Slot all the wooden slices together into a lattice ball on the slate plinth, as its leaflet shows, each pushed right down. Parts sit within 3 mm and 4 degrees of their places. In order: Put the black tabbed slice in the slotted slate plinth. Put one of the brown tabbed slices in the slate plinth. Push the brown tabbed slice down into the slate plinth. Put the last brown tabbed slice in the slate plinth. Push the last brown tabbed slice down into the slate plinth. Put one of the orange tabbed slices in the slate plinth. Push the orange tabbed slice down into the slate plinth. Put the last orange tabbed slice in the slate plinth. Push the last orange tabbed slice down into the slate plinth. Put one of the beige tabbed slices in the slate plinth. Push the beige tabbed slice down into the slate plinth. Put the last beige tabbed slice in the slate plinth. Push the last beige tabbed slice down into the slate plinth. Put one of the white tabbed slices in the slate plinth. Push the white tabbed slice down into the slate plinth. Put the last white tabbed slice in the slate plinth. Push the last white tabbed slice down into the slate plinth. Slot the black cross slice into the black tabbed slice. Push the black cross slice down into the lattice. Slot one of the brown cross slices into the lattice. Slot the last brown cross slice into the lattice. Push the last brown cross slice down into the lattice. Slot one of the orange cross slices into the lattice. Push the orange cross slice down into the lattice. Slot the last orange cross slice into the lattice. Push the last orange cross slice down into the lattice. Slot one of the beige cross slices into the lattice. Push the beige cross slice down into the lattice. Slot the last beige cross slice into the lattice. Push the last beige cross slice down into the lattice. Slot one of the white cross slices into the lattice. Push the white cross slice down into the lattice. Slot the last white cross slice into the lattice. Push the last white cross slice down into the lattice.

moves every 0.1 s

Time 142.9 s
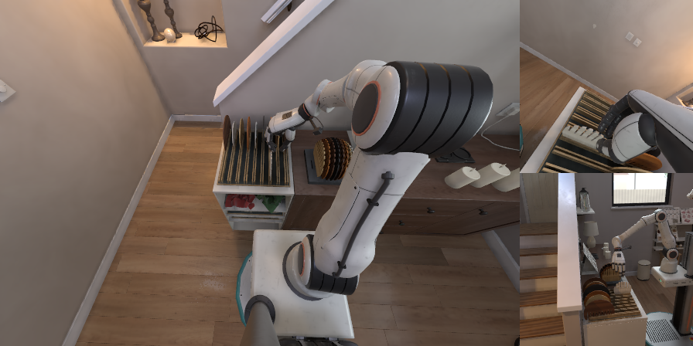C557 R523654382499600498402499518013t521549677i533583678m509583678r486557594l470556584e547537296

R478509497502486503500
R490504498
R499500499
hold
hold
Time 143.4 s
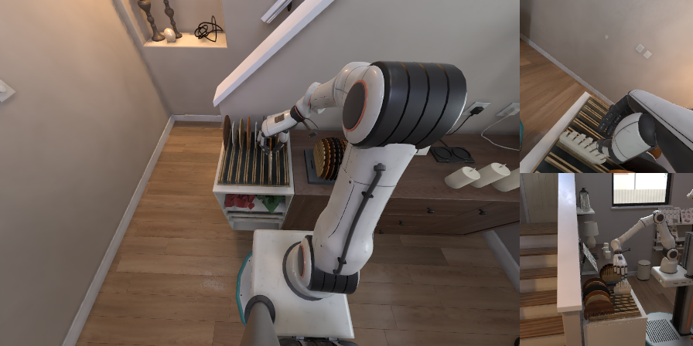C557 R516657381496600500400496502013t521549677i533583678m509583678r486557594l470556584e545539299

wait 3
R501499498
hold
R501499499
hold
R501501499
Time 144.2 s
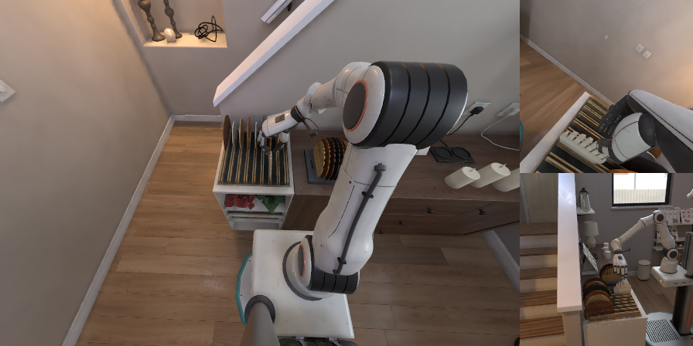C557 R516657381496600500400496503013t521549677i533583678m509583678r486557594l470556584e546539299

R503507497
R505513496
R504516497
R501517498
R500517498
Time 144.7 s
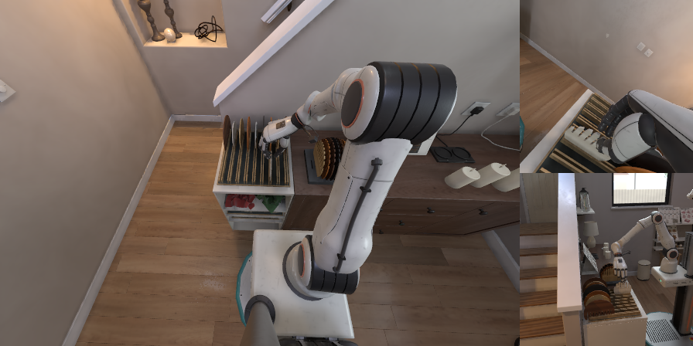C557 R517665380496600500400496503013t521549677i533583678m509583678r486557594l470556584e546540302

R500516499
R500510499
hold
hold
hold
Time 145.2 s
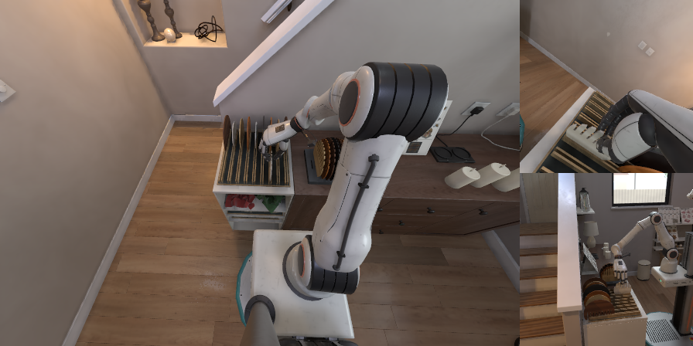C557 R517668380496600500400496503013t521549677i533583678m509583678r486557594l470556584e546542305

R501499499t500506500i500495500m500494500
hold
Rt500507500i500494500m500494500
Rt500506500i500494500m499494500
R500494499t500502499i500498499m499498499
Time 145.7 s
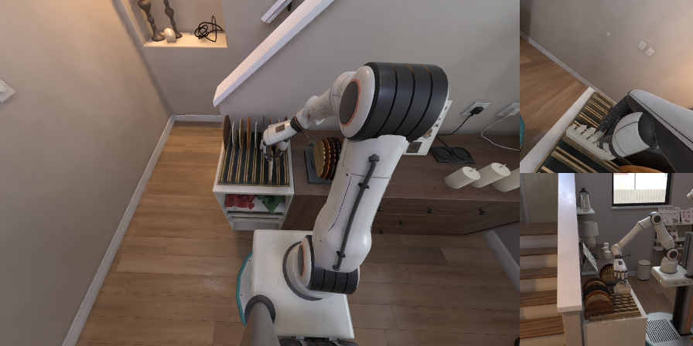C557 R517668380496600500400496503001t521554678i534577679m509577679r486557594l470556584e546542305

R500485499t501507497i499497498m499497498r500500499l500500499
R501476499t501513495i499496498m500495497r500500496l501500496
R501469498t502516495i499494498m500493497
R506463500r500500496l501501496
R515458503m499493496r500500496l501501496
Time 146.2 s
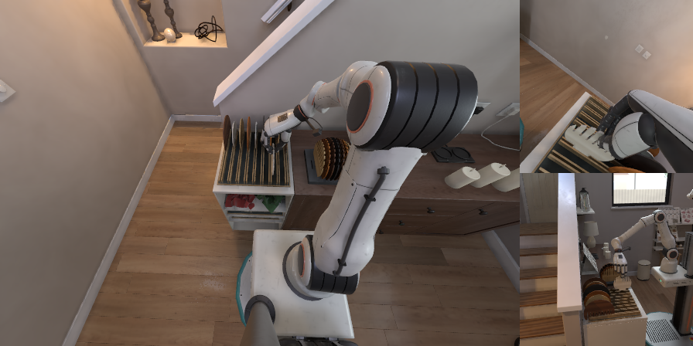C557 R519653381496600501400496503000t521556677i534577678m509577679r486557589l470556580e546538297

R525456505499500499500m499492496r500500496
R532458506r500501496l500501497
R535460507499500498500r500501496l500501497
R536460508
R538462508499500498500r499501496l500501497
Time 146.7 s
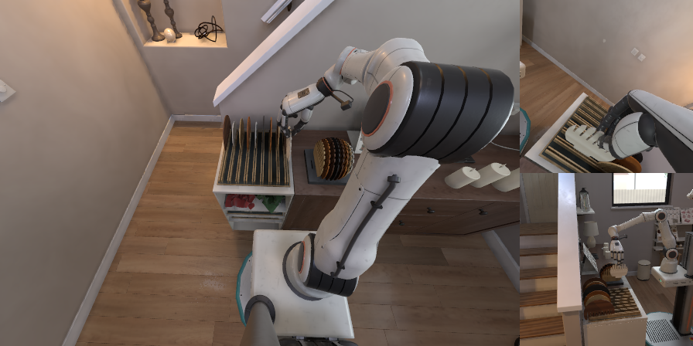C557 R536630385498600501400498503000t521556677i534577678m509577678r486558583l470558575e549536293

R541466509499500497500
R544473510
R548482510499500498500i498493497r500502499l500501499
R552491511499500497500
R552497511499500497500
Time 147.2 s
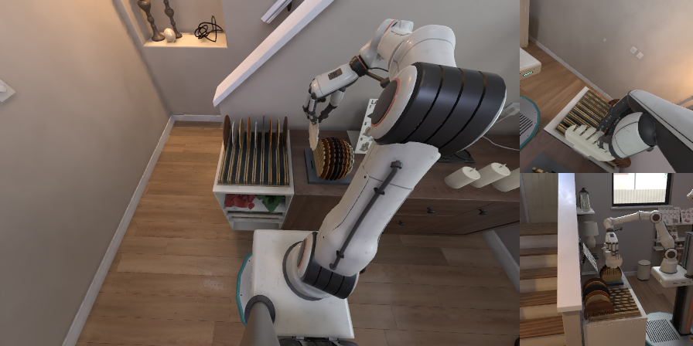C557 R561619391501600501400501503000t521556677i534577678m509577678r486560580l469559573e556540299

R540500508499500497500r499502499
R521501504
hold
hold
hold
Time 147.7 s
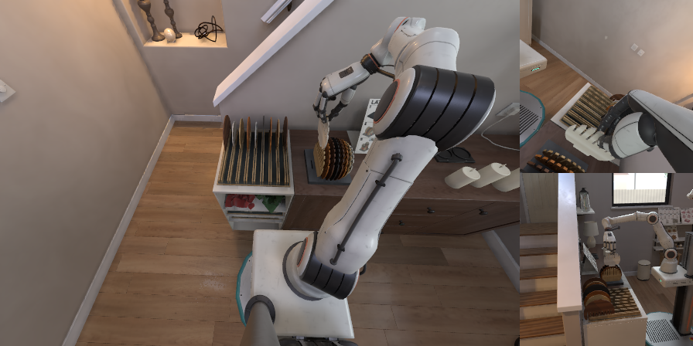C557 R569619393503600500400503503000t521556677i534577678m509577678r485561580l469560572e560543304

hold
hold
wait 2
R501517497501500500500
R502535496
R502542497501501500500
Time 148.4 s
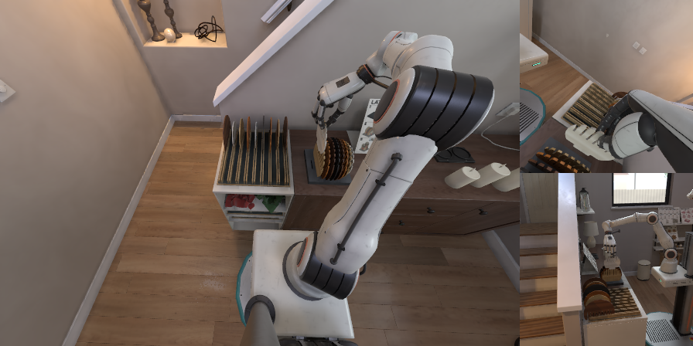C557 R570630392503600500400503503000t521556677i534577678m509577678r485561580l469560572e561543304

R502542498
R502541498
R501541498
R501539498
R501537498
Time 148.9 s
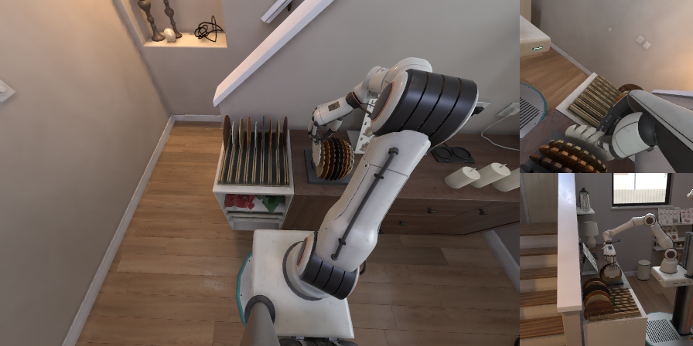C557 R571653392503600500400503503000t521556677i534577678m509577678r485561580l469560572e563547309

R501528499
R500518499
R500513499
R500511498
R500506499
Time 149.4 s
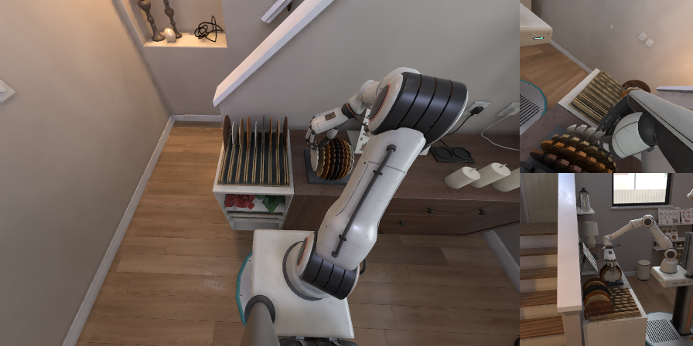C557 R571663392503600501400503503000t521556677i534577678m509577678r485561580l469560572e565550312

hold
hold
hold
R500500498
R501501498
R501502498
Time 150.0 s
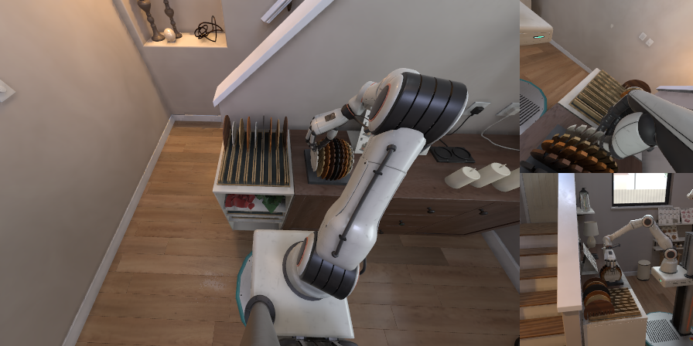C557 R571663392503600501400503503000t521556677i534577678m509577678r485561580l469560572e565550312

R500503499
R500504499
R500504499
hold
hold
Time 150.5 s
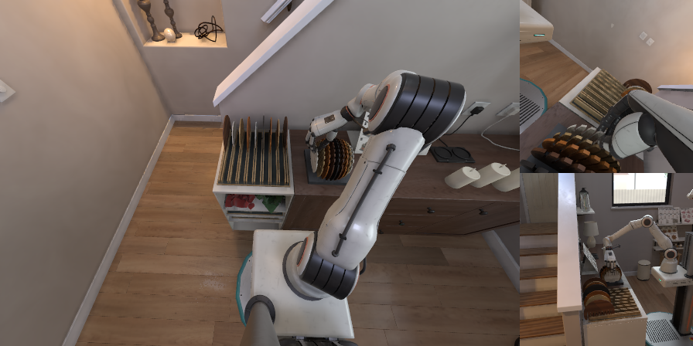C557 R571665392503600501400503503000t521556677i534577678m509577678r485561580l469560572e565551313

hold
hold
hold
R499498499
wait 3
R500500499t501514495
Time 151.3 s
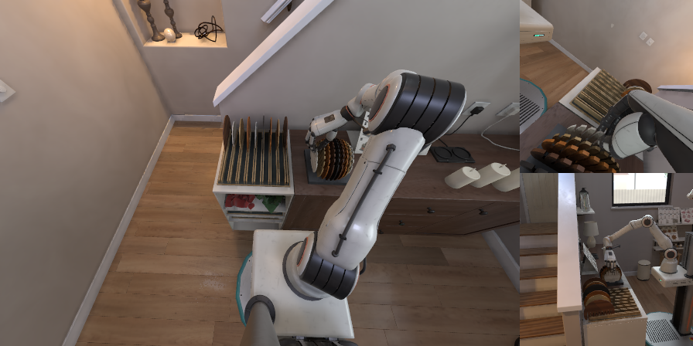C557 R571665392503600501400503503000t521556677i534577678m509577678r485561580l469560572e565550313

R500501499
R501501499
R501501500
hold
hold
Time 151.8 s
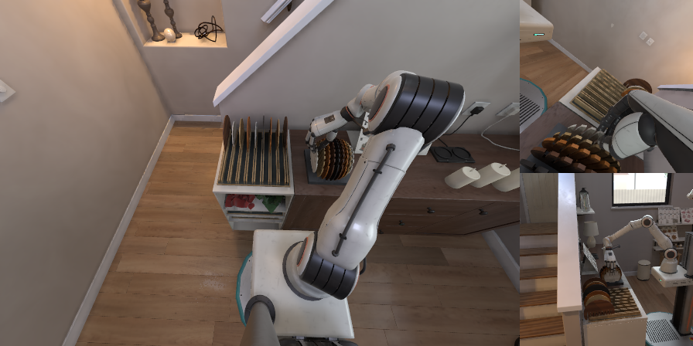C557 R571666392503600501400503503000t521556677i534577678m509577678r485561580l469560572e566551313

hold
Rt500507498i499497499m500496498
Rt500501500i500499500m500499500
Rt500499500i500501500m500501500
Rt500499500i500502500m500502500
Rt500498500i500503500m500503500
Rt500498500i500503500m500503500
Rt500498500
